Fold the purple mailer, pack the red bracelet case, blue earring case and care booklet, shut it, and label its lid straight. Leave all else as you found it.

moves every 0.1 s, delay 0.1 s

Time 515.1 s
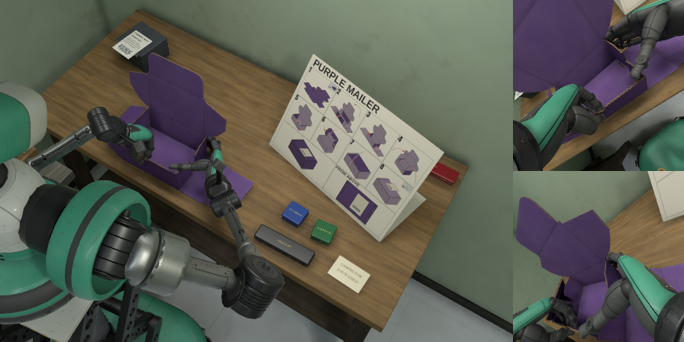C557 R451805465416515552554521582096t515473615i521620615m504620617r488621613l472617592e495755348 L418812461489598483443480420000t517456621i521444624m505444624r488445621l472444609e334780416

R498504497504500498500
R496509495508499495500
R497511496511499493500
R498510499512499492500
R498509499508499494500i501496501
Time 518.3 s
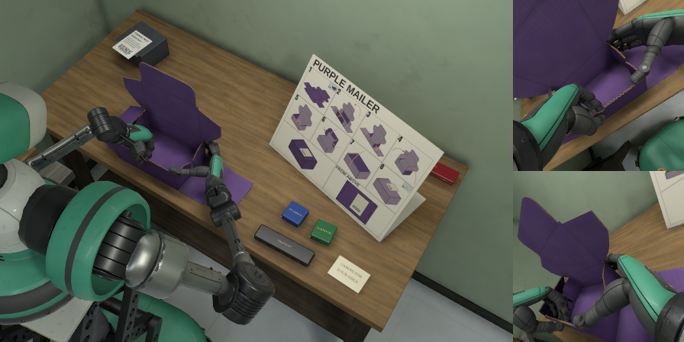C557 R451809463416515553554501584096t529482619i521615618m504614620r488614617l472609599e491760347 L418812460488598483443479420001t516458622i521442625m505442624r488444621l472443609e334780416

Ri500496502 Lt501502500i500497500m500496500r500496500l500496500
Rl500499501 Lt500503499i500497500
Lt500502499i500498500m500499500l500498500
Rt486506503 Lt499505501r500498500l500496500
Rt486505502i500498501 Lt499509503i500497501m500497501r500495500l500494500
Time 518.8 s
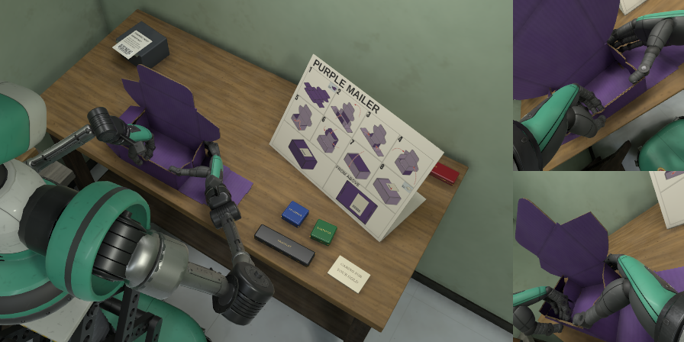C557 R451809463417515553554501584096t529484620i521613619m504613621r488614617l472608600e490760347 L418812460488598483443479420007t516461621i521438625m505439624r488440621l472439609e335780416

Rt486503501m500499501l500499501 Lm499496501
Rt486502501i500499501m500500501r500501500 L500498500t499506501i500497500m499496501r500496500l500497500
Rt486501500 L499486499t500505501i500497500m499496501r500496500l500497500
Rt486501500i500499500 L498472499500501500500t500502500i500499500m500499500r500499500l500499500e500496510
Rt486501501r500499500 L494465501502505498500t500505500i500496500m500496500r500496500l500496500e493494515
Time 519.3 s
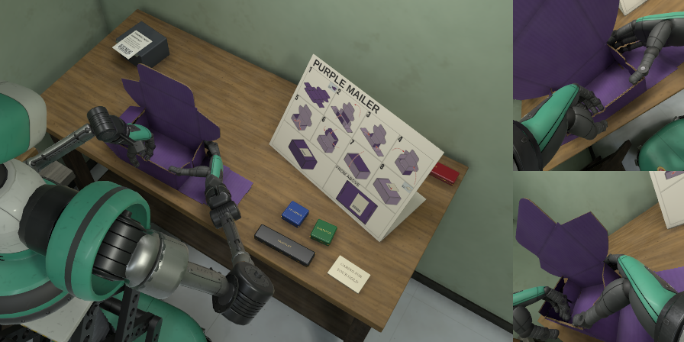C557 R451809464417515553554501584096t529482619i521615619m504613622r488615617l472607601e490760347 L418810460488598483443479420021t515471624i521435625m504435625r488434621l473432609e335780416

Rt486500501 L491466504503510496500t500502500i500499500m500499500r500499500l500499500
Ri500499501 L488475507503514494500t500504500i500497500m500496500r500497500l500497500
Rr500501500 L487483509503516493500t500502500m500498500
Rt486502501i500499501 L488488510504517492500t500502500i500498500m500498500l500498500
Rm500500499 L488491510504516492500t500502500i500498500m500499500r500499500l500498500
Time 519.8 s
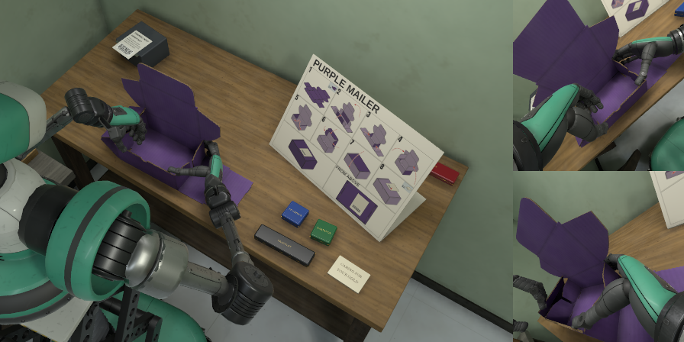C557 R451809464417515553554501584096t529479619i521615619m504613622r488614617l472607601e490761347 L413795463494599490428489432030t515476624i521431625m504430625r488430621l473428609e327777422

Rr500499500 L488492510504516492500m500499500
L487493510504516492500m500499500r500499500
L487493511504516492500
Rm500500501r500501500 L488493511504516492500t500501500i500499500m500499500r500499500l500499500
Rt486502501 L488495511503516492500
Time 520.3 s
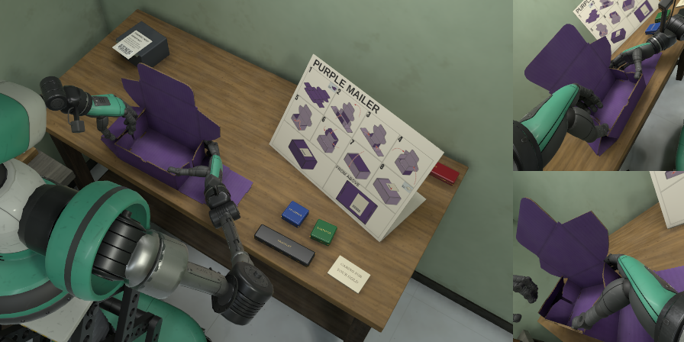C557 R451809464417515553554501584096t529479619i521616619m504614621r488614617l472607601e490761347 L407790468507600498410505457033t515477624i521429625m504429625r488429621l473427609e313773423

L488496511503516492500m500499500r500499500l500499500
Rr500499500 L488497512503516491500
L489498512502516491500t500501500m500499500r500499500l500499500
L490500513501516491500
L491502513500515490500i500499500
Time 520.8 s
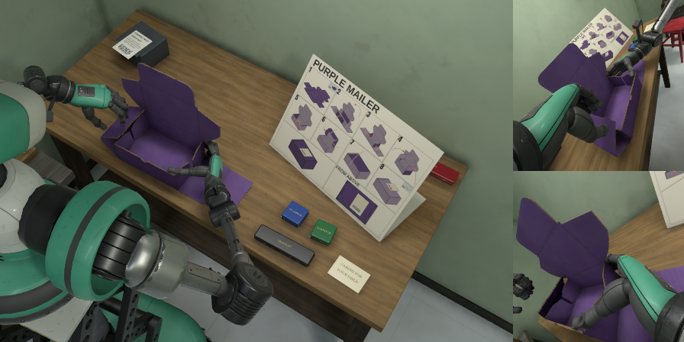C557 R451809464417515553554501584096t529479618i521616618m504614621r488614617l472607601e490761347 L402788474522598499403522486035t515478624i521428625m504428625r488427621l473425609e304768425

L491505514500515490500
L491506514500515489500t500501500r500499500l500499500
L492507515499515489500
L493510514498515489500i500499500m500499500
L494511515497515489500
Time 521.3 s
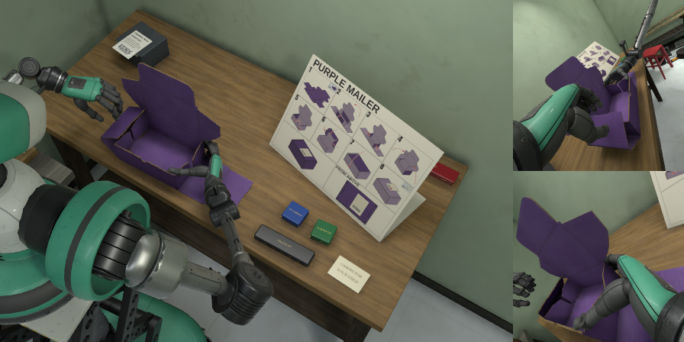C557 R451809464417515553554501584096t527479619i521616618m504614621r488614617l472607601e490761347 L397790481539592490409540513037t515479624i521427626m504427626r488426621l473424609e306768428

L494511515497514489500t500501500
L495512515497514489500
L495513515498515490500m500499500r500499500l500499500
L495512515498515490500
L495511514497514490500
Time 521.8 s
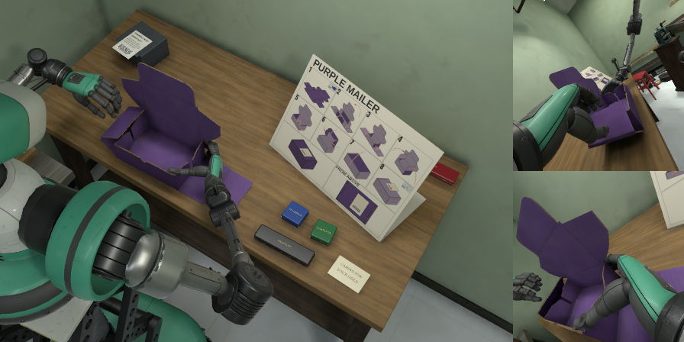C557 R451809464417515553554501584096t527479619i521616618m504614621r488614617l472607601e490761347 L395796488553581473426559533039t514480624i522426626m504426626r488426621l473424609e319766438

L497507509498509493500
R500504499
hold
L499501500
hold
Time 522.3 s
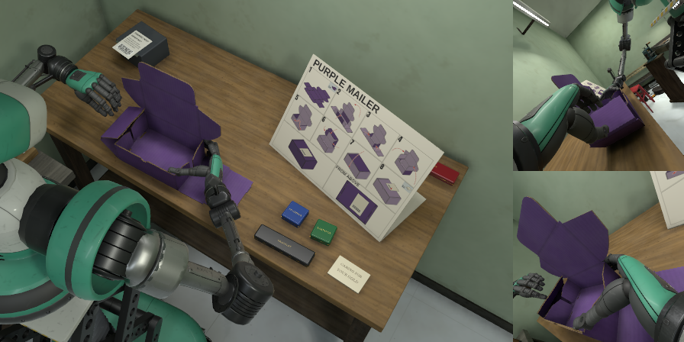C557 R451809464417515553554501584096t527479619i521616618m504614621r488614617l472607601e490760347 L393798492557574464438567540039t514480624i522426626m504425626r488425621l473423609e329761446

L500502500t501501500i499499500r500499500l500499500
L502512497505499497500
L504524493511499493500r500501500l500501500
L510523489511499493500r500501500l500501500
L516515488507499495500i500501500m500501500r500501500l500501500
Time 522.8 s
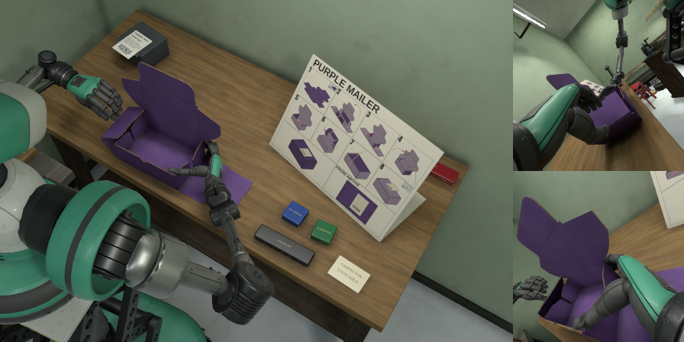C557 R451809464417515553554501584096t527479619i521616618m504614622r488614617l472607601e490760347 L394804490560574470441567545040t515481624i521426626m504425626r488425621l473423609e329763444

L520507488t500499500r500501500
L521502488502500500500
L521499489503499503500
L520498490504498506500t500501500i500499500m500499500r500498500l500499500
L515500493507497510500
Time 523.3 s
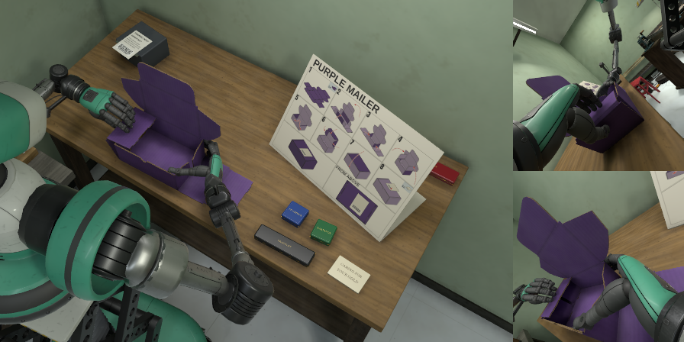C557 R451809464417515553554501584096t527479619i521616618m504614622r488614617l472607601e490760347 L404808484562575477442564550039t515481624i521426626m504426626r488426621l473424609e330768438

L511501496510497512500t499502500i500498500m500498500r500497500l500498500
L508502498512497513500
L507503498512496513500r500499500
L506506500514495512500
L505508501515495510500t500499500i500501500m500501500r500502500l500502500
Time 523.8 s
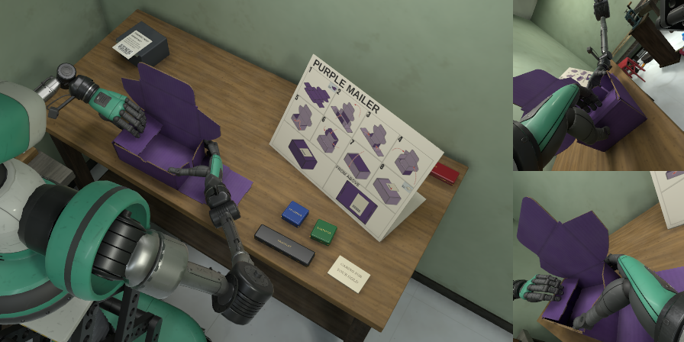C557 R451809464417515553554501584096t527479619i521616618m504614622r488614617l472607601e490760347 L409809483545589495427540556044t515483624i521424626m504424626r488423621l473422609e325770435

L504510501516495508500t500498500r500501500
L504511502517496506500t501491499i500505499m500503499r500507500l500506500
L503512503518496504500t502477495i500511498m500506498
L502512503517496502500t503465489i500518495m500509497
L502509501511497500500t502472490i500516496
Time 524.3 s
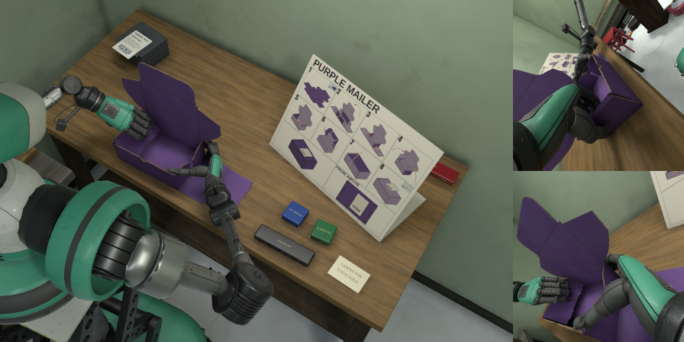C557 R451809464417515553554501584096t527479619i521616618m504614621r488614617l472607601e490760347 L411814485531591526418511557032t516475623i521429625m504428625r488429621l473427609e320771431

L503505499504499499500t502482494i500509498m500506499r500502500l500502500
Lt502497501i500501501m500503501r500506500l500506500
Lt501504503i500496502m500500502l500506500
Lt500506503i500495502m500498502
Lt500502501i500499501m500501501r500502500l500503500
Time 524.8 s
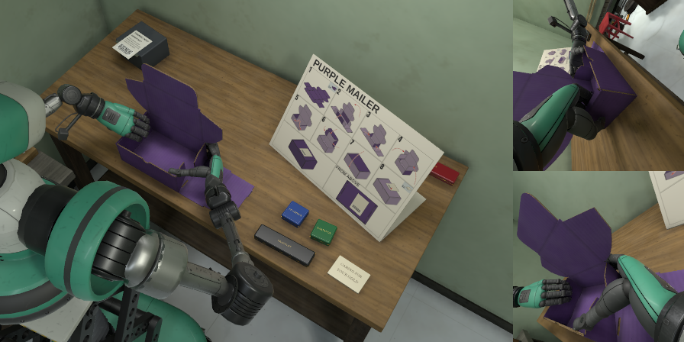C557 R451809463417515554554501584096t526478618i521616618m504614622r488614617l472607601e490760347 L411816486530588537417505555011t515464622i521439623m504436624r488435621l473433609e318772428

Lt500502501i500500501r500504500l500504500
Lm500501500
Li500502500r500503500l500503500
L500500502501501500500t501494499i500505499m500501500
L500501504t501487496i500507498m500503499
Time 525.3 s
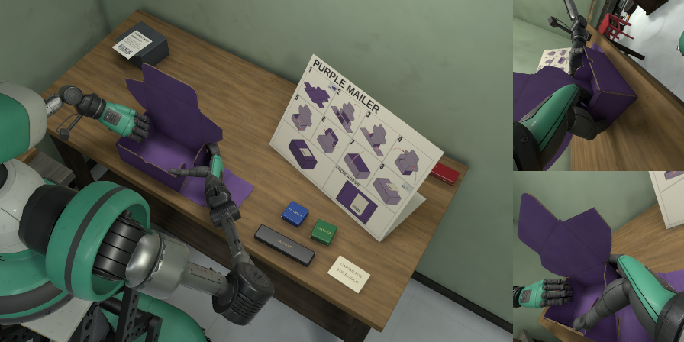C557 R451809463417515553554501584096t526478618i521616618m504614622r488614617l472607601e490760347 L412817485530588536417506555017t515469624i521437625m504436625r488440621l473438609e318772428

L499501505501502501500t501486496
L500501504502502501500i500506498m500504499r500502500l500501500
Ll500502500
Li499506499r500502500
L501503501500500499500t499492498m500502500r500502499
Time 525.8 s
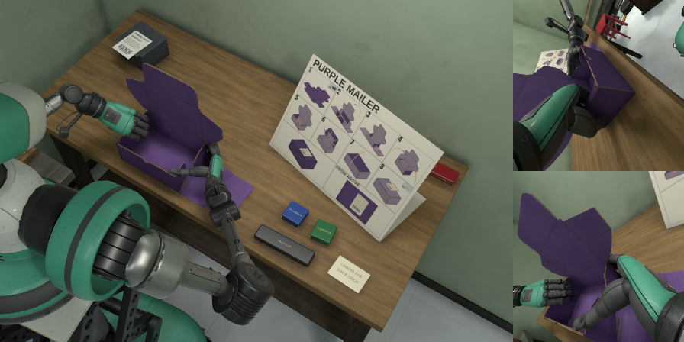C557 R451809463417515553554501584096t526478618i521616618m504614622r488614617l472607601e490760347 L411817487530587538418503558005t516462622i521441624m504441624r488441622l473440609e318772429

L501507501501500499500t499491497r500503499l500501500
L500510501501500499500t500490497i500506498m500503500l500502500
L500513501501500499500i500507498r500502499
L501515501
L500515501500500500500i500506498m501502499
